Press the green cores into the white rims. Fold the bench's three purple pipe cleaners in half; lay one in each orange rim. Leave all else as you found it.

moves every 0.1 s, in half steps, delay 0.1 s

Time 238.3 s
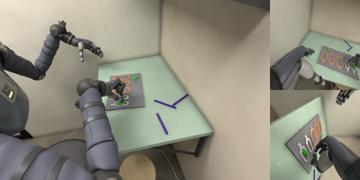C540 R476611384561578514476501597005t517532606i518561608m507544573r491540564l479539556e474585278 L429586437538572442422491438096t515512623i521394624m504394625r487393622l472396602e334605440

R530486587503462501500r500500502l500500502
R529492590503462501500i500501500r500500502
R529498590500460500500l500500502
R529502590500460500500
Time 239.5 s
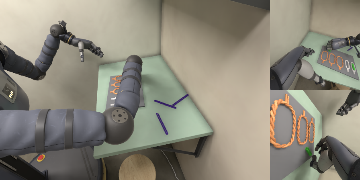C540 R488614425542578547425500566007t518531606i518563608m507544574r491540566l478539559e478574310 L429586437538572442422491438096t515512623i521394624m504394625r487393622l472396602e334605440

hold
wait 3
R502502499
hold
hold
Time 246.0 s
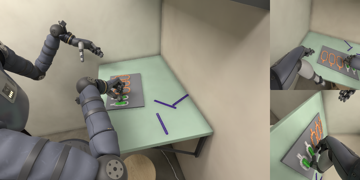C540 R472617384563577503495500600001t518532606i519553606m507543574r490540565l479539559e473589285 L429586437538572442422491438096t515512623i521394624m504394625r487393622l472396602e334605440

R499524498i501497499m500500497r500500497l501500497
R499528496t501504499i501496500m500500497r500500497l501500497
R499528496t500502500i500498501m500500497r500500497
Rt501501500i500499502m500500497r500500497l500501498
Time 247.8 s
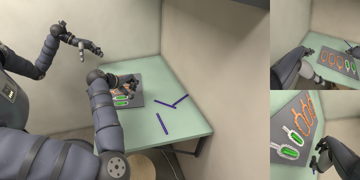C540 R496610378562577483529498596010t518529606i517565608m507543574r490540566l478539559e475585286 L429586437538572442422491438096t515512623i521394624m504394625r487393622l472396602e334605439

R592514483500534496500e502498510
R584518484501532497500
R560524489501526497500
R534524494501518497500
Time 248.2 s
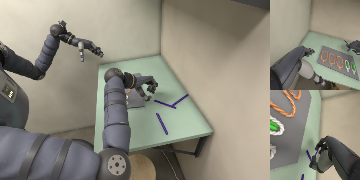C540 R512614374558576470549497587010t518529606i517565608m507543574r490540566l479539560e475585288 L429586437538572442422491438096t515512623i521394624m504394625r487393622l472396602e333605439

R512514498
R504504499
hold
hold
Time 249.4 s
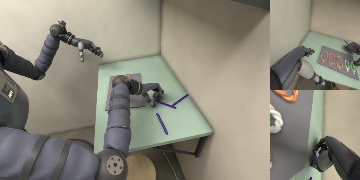C540 R515622374557575468553496584002t517533606i518559608m507543574r490540566l479539560e473589288 L429586437538572442422491438096t515512623i521394624m504394625r487393622l472396602e333605439

Rt501502500i501495500
Rt501503500i501495500
Ri501495500
Rt500503500i500495500
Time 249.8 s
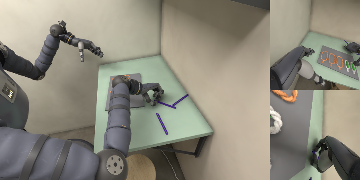C540 R515621374557575468553495584000t517536607i518556609m507543574r490540566l479539560e473589288 L429586437538572442422491438096t515512623i521394624m504394625r487393622l472396602e333605439

Rt500503500i500495499
Rt500504500i501494499
hold
Rt500500499i500498499
R500510496t501504498i501494497m500500499r500500499l500500499
Rt501507496i502491495m500500497r500500497l500500497
R500506496t501509496i502490495
R500494496m500500497r500500497l500500497
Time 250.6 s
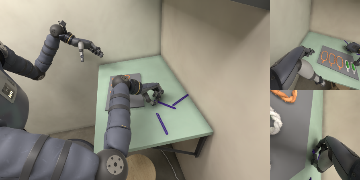C540 R515621374557575468553496584000t518537607i519555609m507543571r490540563l479540557e473588288 L429586437538572442422491438096t515512623i521394624m504394625r487393622l472396602e333605439

R499478498501502502500m500500497r500500497
R501458502508502510500t501507496i502492495m500500497l501501498
R498450507516502520500t500505497i501494496m500500497r500500497l501501498
R499452509521504527500t500504498i500495497m500500497l500501498e513478495
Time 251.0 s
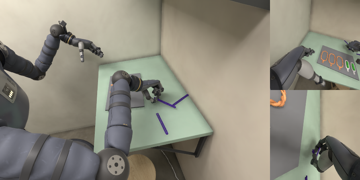C540 R514614374549583473555495583000t518536607i519555609m507543567r491540560l479540554e475586288 L429586437538572442422491438096t515512623i521394624m504394625r487393622l472396602e334605439

R498456511522504530500m500500497r500501498l500500498
R497458516522504530500m500501498l500501499
R497460520522504530500
R496462523524502530500r499501499
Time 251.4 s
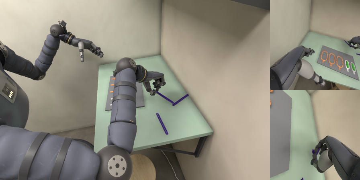C540 R513606378531594484559494581000t518536607i519555609m507544565r491541558l479541553e476583289 L429586437538572442422491438096t515512623i521394624m504394625r487393622l472396602e334605439

R495464525524502530500
R493468528524504530500
R493470533522504530500l500499500
R494474534522504530500
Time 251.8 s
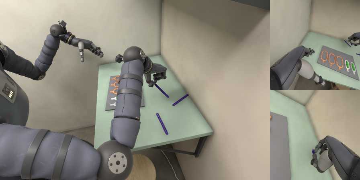C540 R511599385509600500562494578000t518536607i519555609m507544565r490542558l478542553e477582292 L429586437538572442422491438096t515512623i521394624m504394625r487393622l472396602e334605439

R494476534524504530500
R492480537524504530500
R491484538521504528500
R489490540521504528500
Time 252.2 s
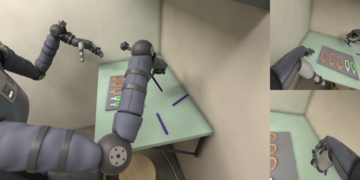C540 R509595393487598517565495576000t518536607i519555609m507544565r490542558l478541553e476583298 L429586437538572442422491438096t515512623i521394624m504394625r487393622l472396602e334605439

R490494542524504530500
R490500542524504530500
R490504542524504530500
R493514539524504530500
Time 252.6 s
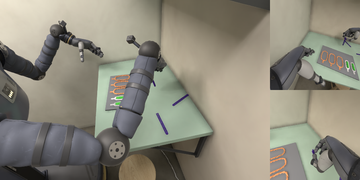C540 R505594404465587536568498573000t518536607i519555609m507544565r490542558l478541553e473586303 L429586437538572442422491438096t515512623i521394624m504394625r487393622l472396602e334605439

R493524533521504528500
R495528521517502523500
R497524510514502516500
R499514503508502510500
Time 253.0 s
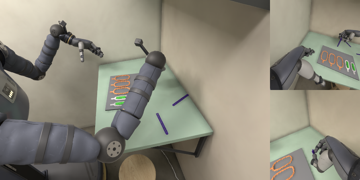C540 R504599408454576545570500572000t518536607i519555609m507544565r490542558l478541553e469591306 L429586437538572442422491438096t515512623i521394624m504394625r487393622l472396602e334605439

hold
hold
hold
R507506491503500503500
R517510483507500506500
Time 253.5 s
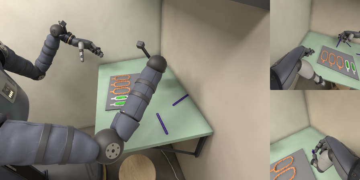C540 R504599408452575547570500571000t518536607i519555609m507544565r490542558l478541553e469592305 L429586437538572442422491438096t515512623i521394624m504394625r487393622l472396602e334605439

R522514479506500504500
R522512479502500499500
R523512476493500492500
R524510474484500485500
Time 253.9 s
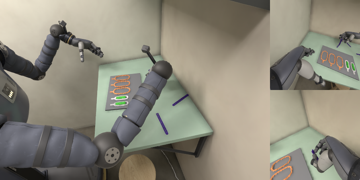C540 R509602404451573548570500571000t518536607i519555609m507544565r490542558l478541553e469592303 L429586437538572442422491438096t515512623i521394624m504394625r487393622l472396602e334605439

R518508480477500479500
R510506492476500475500
R504506499476500475500
R502506499476500475500
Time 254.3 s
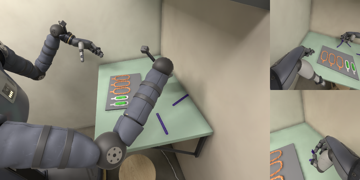C540 R512604400466588534570500571000t517536607i519555609m507544565r490542558l478541553e472588302 L429586437538572442422491438096t515512623i521394624m504394625r487393622l472396602e333605439

R500508500475500473500
R498508501473500474500
R496508501476500475500
R498510501476500475500
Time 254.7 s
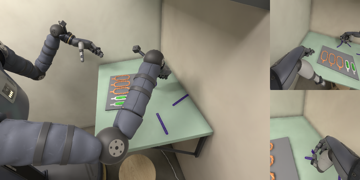C540 R513606400481597518570500571000t517536607i519555609m507544565r490542558l478541553e474585304 L429586437538572442422491438096t515512623i521394624m504394625r487393622l472396602e334605439

R499512503476500475500e507482514
R497512503474500476500
R496512501474500476500
R496512501476500475500
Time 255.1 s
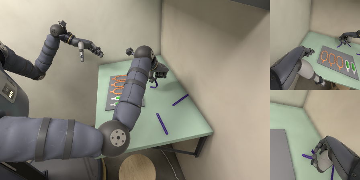C540 R513609399499600500570500571000t517536607i519555609m507544565r490542558l478541553e475582308 L429586437538572442422491438096t515512623i521394624m504394625r487393622l472396602e334605439

R499512503476500475500
R499514503476500475500
R499514503476500475500
R496514501476500475500
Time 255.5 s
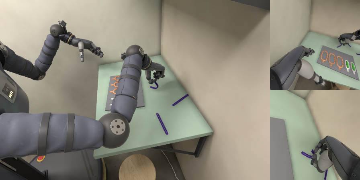C540 R514612399518597482570500571000t517536607i519555609m507544565r490542558l478541553e474581313 L429586437538572442422491438096t515512623i521394624m504394625r487393622l472396602e334605439

R496516501476500475500
R496518501474500476500
R497516503474500476500
R497516503475500473500
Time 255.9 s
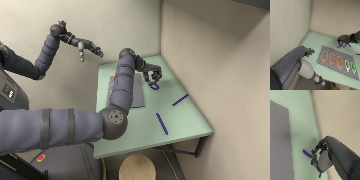C540 R514615399537585463570501571000t517536607i519555609m507544565r490542558l478541553e472580319 L429586437538572442422491438096t515512623i521394624m504394625r487393622l472396602e334605439

R498518501475500473500
R499516503477500479500
R502506506488498496500
R507496508499498513500
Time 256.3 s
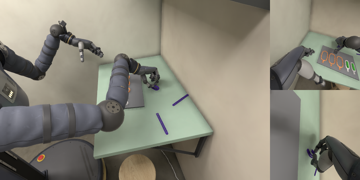C540 R514617399548573452570501571000t517536607i519555609m507544565r490542558l478541553e469579325 L429586437538572442422491438096t515512623i521394624m504394625r487393622l472396602e334605439

R514492510504500522500
R516496513502502523500
R516500515502502523500
R514504516501502521500
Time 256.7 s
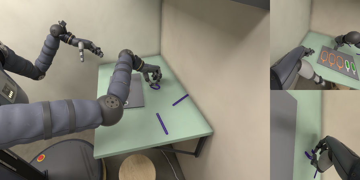C540 R516617401536580452570511571000t518536607i519555609m507544565r490542558l478541553e469576329 L429586437538572442422491438096t515512623i521394624m504394625r487393622l472396602e334605439

R515508512498502518500
R512510510497502516500
R509508507t500501498i500499498m500500502r500500502l501500502
R505506507t499495500i499507499m500498504r500500504l500500503
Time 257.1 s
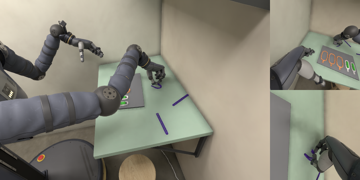C540 R519619404525583451569521570000t518536607i519555608m507544565r490542558l478541553e467572334 L429586437538572442422491438096t515512623i521394624m504394625r487393622l472396602e334605439

Rt499491499i498512499m499499507r500499504l500499503
Rt500491500i499512500m499501505r500497504
R500500500i499507500m500501504r500498504l500500502
Rt500498500r500500502l501500502
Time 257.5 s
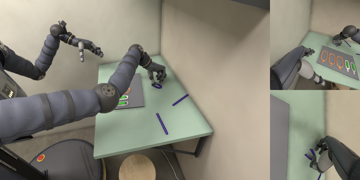C540 R519619404525583451569520570013t517527606i517566608m506544571r490539563l478540556e467572335 L429586437538572442422491438096t515512623i521394624m504394625r487393622l472396602e334605439

Rm500500502r500501502
Rl500500501
R500498500t499496500i499504500m500500501l500500501
R500490500502496499500t499494501i499506500
R501480497505490496500t499495500
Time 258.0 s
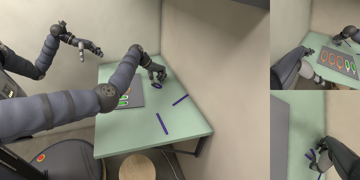C540 R519618405526584452568520571019t517523606i517571608m506544574r490540566l478540559e467572334 L429586437538572442422491438096t515512623i521394624m504394625r487393622l472396602e334605439

R501478491507482489500t500497500
R502480482509476484500l501499501e533516432
R502490476511472483500
R502500471511472483500
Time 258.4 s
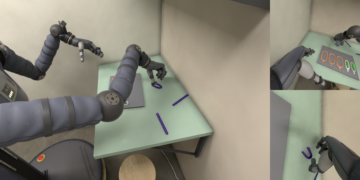C540 R520614403539583460559510580023t517520606i516574608m506544574r490540566l479539559e473576321 L429586437538572442422491438096t515512623i521394624m504394625r487393622l472396602e334605439

R500506477508478486500
R501508485507484489500
R500506494504490494500
hold
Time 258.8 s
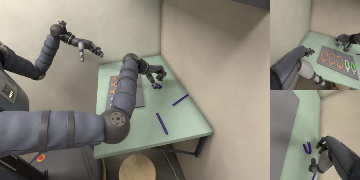C540 R521616399552581472546500589023t517520606i516574608m506544574r490540566l479539560e475580311 L429586437538572442422491438096t515512623i521394624m504394625r487393622l472396602e334605440

hold
hold
R500500500500508500500t500501500i500499500
R499502503500516500500
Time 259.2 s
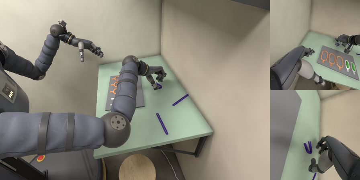C540 R521616399552581473546500589023t517520606i516574608m506544574r490540566l479539560e475580311 L429586437538572442422491438096t515512623i521394624m504394625r487393622l472396602e334605440

R498506505500522500500
R498506505500528500500
R497510503500530500500
R497512503500526500500
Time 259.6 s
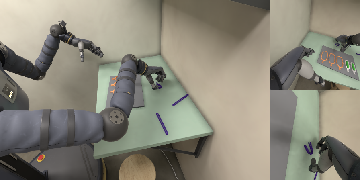C540 R520618399545581463563500577022t517521606i516573608m506544574r490540566l479539560e472580319 L429586437538572442422491438096t515512623i521394624m504394625r487393622l472396602e334605440

R497518503500516500500
R498520501t500504500i500496500
R500516500i501495500
R500508500500500500500t501504500i501495500
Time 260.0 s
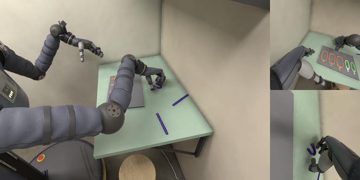C540 R520621399543581460569500573018t517524606i517570608m506544574r490540566l479539560e470581322 L429586437538572442422491438096t515512623i521394624m504394625r487393622l472396602e334605440

Ri501495500
Rt500502500i500495500
Rt500502500i500495500
Rt500503500i500495500
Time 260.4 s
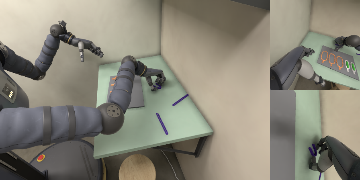C540 R520621400543581459569500572013t517526607i518565608m506544574r490540566l479539560e470581322 L429586437538572442422491438096t515512623i521394624m504394625r487393622l472396602e334605440

Rt500504500i500495500
Rt500504500i501495500
Rt500504500i501494500
Rt500504499i501494499
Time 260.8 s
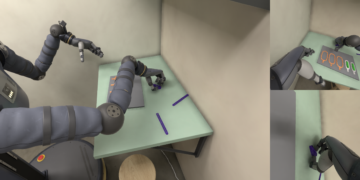C540 R520621400543581460569500572006t517530607i518559609m506544574r490540566l479539560e470581322 L429586437538572442422491438096t515512623i521394624m504394625r487393622l472396602e334605440

Rt500504499i500494499
Rt500504499i500494499
Rt500505500i501494499
Rt500502500i500498499
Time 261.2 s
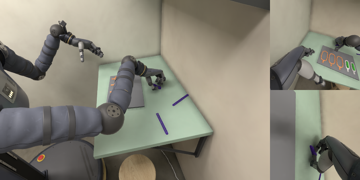C540 R519621400543581460569500572002t517532608i518556610m506544574r490540566l479539559e470581322 L429586437538572442422491438096t515512623i521394624m504394625r487393622l472396602e334605440

Rt501502499i501497498m500500499l500500499
R500494500r500501499
R500480500i501496498m500500498r500501498l500500498
R491462505499492498500t500502499
R477452513499480498500
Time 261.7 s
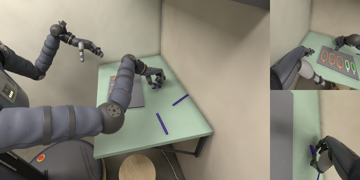C540 R518616401545581461566500575001t518533607i519556609m507544572r490541564l479539558e471580321 L429586437538572442422491438096t515512623i521394624m504394625r487393622l472396602e334605440

R456454525499472496500m500500499e513486489
R436462534500468496500
R422474544500466496500
R419484545499464496500
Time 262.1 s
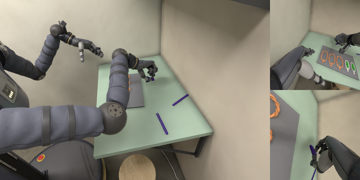C540 R505609409555579473546498589001t518533607i519556609m507544571r490541564l479539557e472579320 L429586437538572442422491438096t515512623i521394624m504394625r487393622l472396602e334606440

R417494546499464496500
R417500546499464496500
R419504545498464494500e490502514
R419506545498464494500e489502517
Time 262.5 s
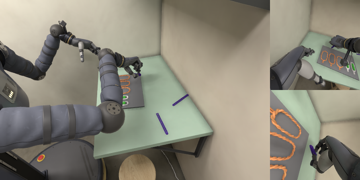C540 R490609418563577486524498597001t518533607i519556609m507544571r490541564l479539557e470580323 L429586437538572442422491438096t515512623i521394624m504394625r487393622l472396602e334605440

R422512544500466496500r500500499e488506515
R427518540501468497500
R445520531499474498500
R466520519499482498500
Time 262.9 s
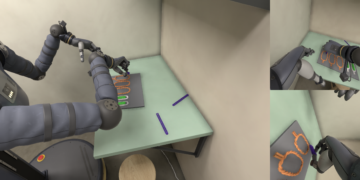C540 R474612427567574501499499600001t518533607i519556609m507544571r490541563l479539557e467582326 L429586437538572442422491438096t515512623i521394624m504394625r487393622l472396602e334605440

R484516508499490498500
hold
R498500501501498502500
R500500500
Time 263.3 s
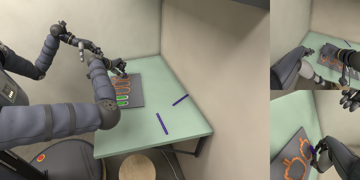C540 R472614428567574504496499600001t518533607i519556609m507544571r490541563l479539557e467582326 L429586437538572442422491438096t515512623i521394624m504394625r487393622l472396602e334605440

hold
hold
R502506499
R501514497
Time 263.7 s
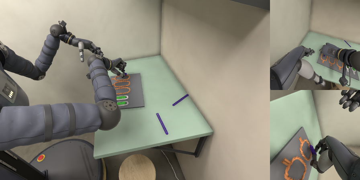C540 R473614428567575504496498600001t518533607i519556609m507544571r490541563l479539557e467583326 L429586437538572442422491438096t515512623i521394624m504394625r487393622l472396602e334605440

R499520498
R499520498
R499514498t500501499i500498498
R501508497t500498500i499504499m500500502r500500502l500500501
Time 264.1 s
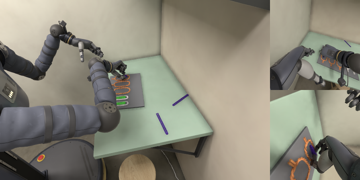C540 R473618428567575504496499600001t518533607i519556609m507544571r490541563l479539557e466584325 L429586437538572442422491438096t515512623i521394624m504394625r487393622l472396602e334605440

Rt500494501i499510499l500500502
R499498498t500494500i499510499m500500502r500500502
R499496498t500494500i499509499m500500502
R501498497r500500501
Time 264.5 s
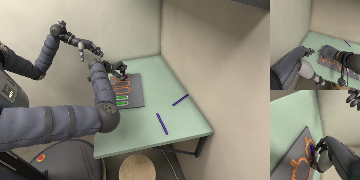C540 R473618427567575504496499600013t517527606i517567608m507544574r490541565l478539559e466585325 L429586437538572442422491438096t515512623i521394624m504394625r487393622l472396602e334605440

R501498497t500496500i500501500
Ri500499500
Rt501500500
Rt500502500
hold
R501494497502502499500
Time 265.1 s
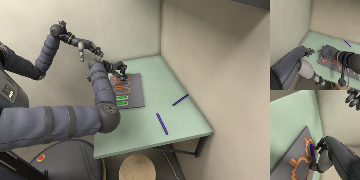C540 R473618427567575504496498600014t517526606i517567608m507544575r490541566l478539559e466584325 L429586437538572442422491438096t515512623i521394624m504394625r487393622l472396602e334605440

R502480495502504499500
R509470484500510500500i500499500
R520470463501522502500m500500498r500500499l500500499
R533476441503532503500m499500500r500499500l501500500e514498475
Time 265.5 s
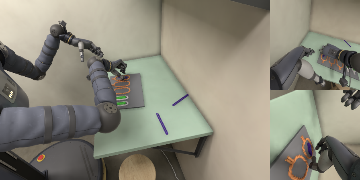C540 R475613423567575499504498600013t517527606i517567608m507544574r490541566l478539559e467584324 L429586437538572442422491438096t515512623i521394624m504394625r487393622l472396602e334605440

R538484430503538503500t500501500i500499500m500500499r500500499l501500499e514502469
R543490426503540501500m500500501r500500501l500500501e512504468
R541494425501540504500i500499500m500500499r500500499l500500499
R540496423501538504500t500501500m500500501r500500501l500500501
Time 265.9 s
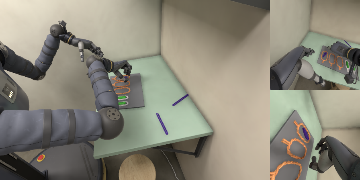C540 R483610407562577483532495595012t517528606i517566608m506543574r490540566l479539559e470585316 L429586437538572442422491438096t515512623i521394624m504394625r487393622l472396602e333605439

R542498423503538503500i500499500m500500499r500500499l501500500
R542500425503540501500m500500501r500500501l500500501
R542500425501540502500
R541502425501540504500e509502467
